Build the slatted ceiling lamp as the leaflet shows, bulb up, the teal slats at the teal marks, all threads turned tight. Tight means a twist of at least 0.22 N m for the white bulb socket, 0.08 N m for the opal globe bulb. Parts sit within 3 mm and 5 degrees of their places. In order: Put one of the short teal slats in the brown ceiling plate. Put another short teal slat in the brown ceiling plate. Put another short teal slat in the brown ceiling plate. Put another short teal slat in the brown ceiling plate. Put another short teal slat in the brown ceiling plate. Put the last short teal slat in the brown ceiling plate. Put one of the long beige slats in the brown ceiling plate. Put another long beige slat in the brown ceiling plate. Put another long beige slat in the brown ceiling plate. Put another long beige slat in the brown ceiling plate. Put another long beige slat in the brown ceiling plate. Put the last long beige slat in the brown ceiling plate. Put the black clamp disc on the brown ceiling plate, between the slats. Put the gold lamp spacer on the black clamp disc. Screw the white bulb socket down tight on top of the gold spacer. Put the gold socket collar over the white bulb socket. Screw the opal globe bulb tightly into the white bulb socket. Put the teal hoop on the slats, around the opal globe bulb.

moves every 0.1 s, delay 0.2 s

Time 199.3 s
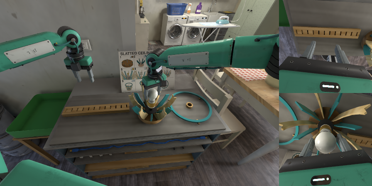C543 R522607361500600500415500447068e592522306 L433588370500600500600500496058e367542306 E514542

R502499498500445500500e504512503
R501499498500445500500
R500499499500445500500
R500500499500445500500
R501499499500445500500
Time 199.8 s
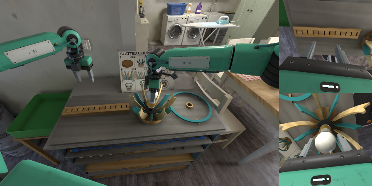C543 R522607360500600500500500400068e595529307 L433588370500600500600500496058e367542306 E514542

R501499499500445500500e501510502
R501499498500445500500
R500499498501445500500
R501499498500446500500
R501500498500451500500e501508501
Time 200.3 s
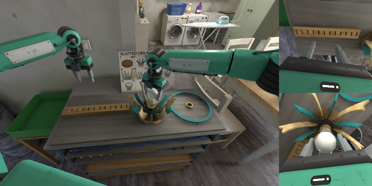C543 R522607361500600500585500447068e597535308 L433588370500600500600500496058e367542306 E514542

R501499499500458500500
R500499499500475500500
R500499499500491500500
hold
hold
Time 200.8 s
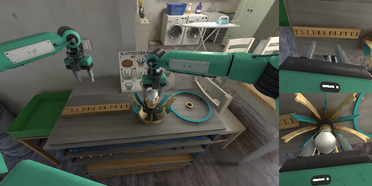C543 R522607361500600500599500513068e598538308 L433588370500600500600500496058e367542306 E514542

R501499498500500500483
hold
hold
hold
R501499499500503500500
R501499499500517500500
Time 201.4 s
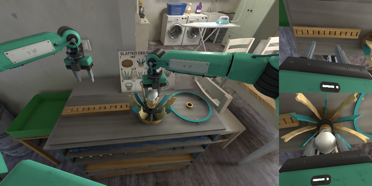C543 R522607361500600500599500514055e598538308 L433588370500600500600500496058e367542306 E514542

R501499499500533500500
R501499499500545500500e496493500
R501499499500552500500
R501499499501555500500
R501499499500555500500
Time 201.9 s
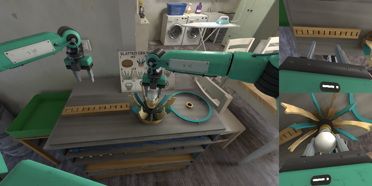C543 R522607361500600500596500472055e597536308 L433588370500600500600500496058e367542306 E514542

R501499499500555500500e494492500
R501499499500555500500
R501499499500555500500
R501499499500555500500
R501499499500555500500e492488499
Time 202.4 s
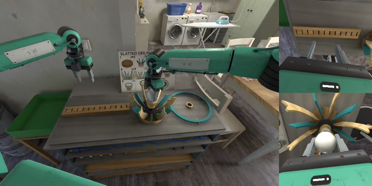C543 R522608361500600500527500404055e596532308 L433588370500600500600500496058e367542306 E514542

R501499499500555500500
R501499499500555500500
R501499499500555500500
R501499499500555500500
R501499499500555500500e490488498
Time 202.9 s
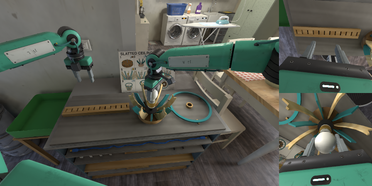C543 R522608361500600500433500425055e593526307 L433588370500600500600500496058e367542306 E514542

R501499499500555500500
R501499499500556500500
R501499499500555500500
R501499499500554500500e487487498
R501499499501550500500
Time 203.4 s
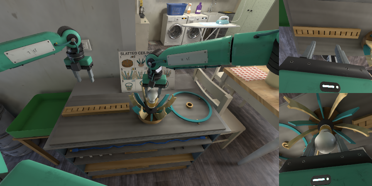C543 R522608360500600500401500517055e589519305 L433588370500600500600500496058e367542306 E514542

R501499499501542500500
R501499499500525500500
hold
hold
hold
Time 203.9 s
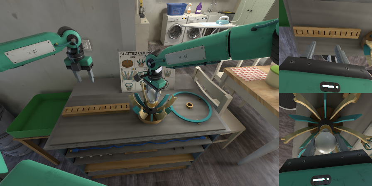C543 R522608360500600500443501582055e584513304 L433589370500600500600500496058e367542306 E514542

R501499499500500500513
hold
hold
hold
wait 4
R500499498501497500500
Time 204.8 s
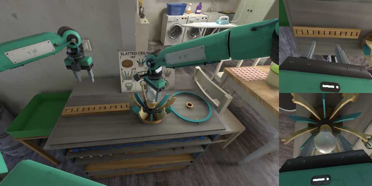C543 R522608361500600500444501583068e584513303 L433588370500600500600500496058e367542306 E514542

R500499498501483500500
R501499499500467500500
R501499499500455500500
R501499499500448500500
R501499498500445500500e508515504
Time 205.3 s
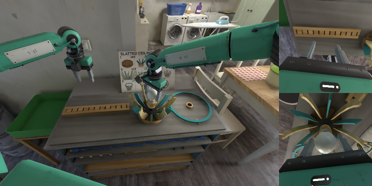C543 R522608360500600500425500566068e586515304 L433588370500600500600500496058e367542306 E514542

R501499498500445500500
R501499499500445500500
R501499499500445500500
R501500499500445500500
R501499499500445500500e505513503
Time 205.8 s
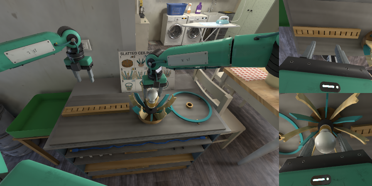C543 R522608361500600500403500474068e591522306 L433588370500600500600500496058e367542306 E514542

R501499498500445500500
R500499498500445500500
R500500498500445500500
R500499499500445501500e503511502
R501499499500445500500
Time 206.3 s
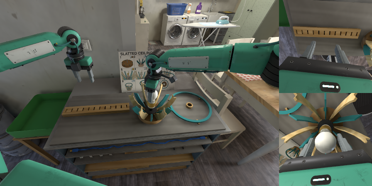C543 R522608360501600500470500405068e595529307 L433588370500600500600500496058e367542306 E514542

R501499499500445500500
R501500498500445500500
R501500498500445500500
R501499499500445500500e501508501
R501499498500446500500
